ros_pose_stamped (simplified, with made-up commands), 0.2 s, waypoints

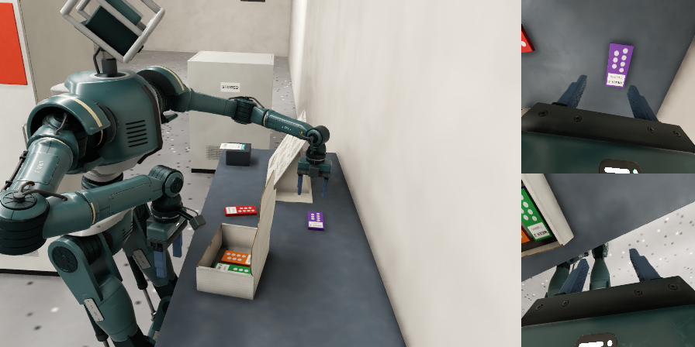R 293 -237 163, 0 -1 -100, 0 -100 1, 72. L 553 333 117, -2 -1 -100, 100 5 -2, 72. Base. Camera 679 -975 753, -21 89 -40, 97 25 4
right_pose: {position: {x: 0.2930, y: -0.2375, z: 0.1633}, orientation: {x: 1.000, y: -0.002, z: -0.002, w: 0.003}}
right_gripper: {position: 0.0720}
left_pose: {position: {x: 0.5529, y: 0.3334, z: 0.1174}, orientation: {x: -0.691, y: -0.723, z: 0.009, w: 0.003}}
left_gripper: {position: 0.0721}
base: {forward: 0.0000, left: 0.0000, turn_left: 0.000}

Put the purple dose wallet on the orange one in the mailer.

right_pose: {position: {x: 0.2929, y: -0.2375, z: 0.1632}, orientation: {x: 1.000, y: -0.002, z: -0.002, w: 0.003}}
left_pose: {position: {x: 0.5812, y: 0.3389, z: 0.1150}, orientation: {x: -0.658, y: -0.753, z: 0.001, w: 0.000}}
base: {forward: -0.0001, left: 0.0001, turn_left: 0.000}
